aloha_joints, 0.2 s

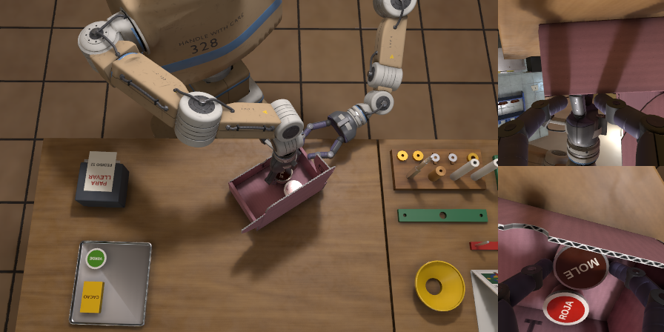R joints 99 -10 -116 66 -66 14 69, 433 -32 826, 6 1 -100, -18 98 0, 59, tips 0 -38 146, 0 37 147. L joints 71 36 -107 77 3 46 -29, 428 50 882, -5 -98 -20, 100 -5 1, 27, tips 0 22 145, 0 -22 146. Torso joints 456. Base. Camera 697 -339 2103, -25 18 -95, 57 82 0
[1.243, 0.622, -1.862, 1.346, 0.054, 0.807, -0.503, 0.22, 0.000, 0.022, 0.145, 0.000, -0.022, 0.146, 1.735, -0.183, -2.025, 1.159, -1.153, 0.241, 1.203, 0.47, 0.000, -0.038, 0.146, 0.000, 0.037, 0.147, 0.456, 0.000, 0.000, 0.000]

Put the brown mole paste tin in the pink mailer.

[1.242, 0.621, -1.868, 1.343, 0.049, 0.799, -0.506, 0.21, 0.000, 0.022, 0.145, 0.000, -0.021, 0.146, 1.802, -0.156, -1.974, 1.215, -1.204, 0.267, 1.218, 0.52, 0.000, -0.041, 0.146, 0.000, 0.041, 0.147, 0.456, 0.000, 0.000, 0.000]
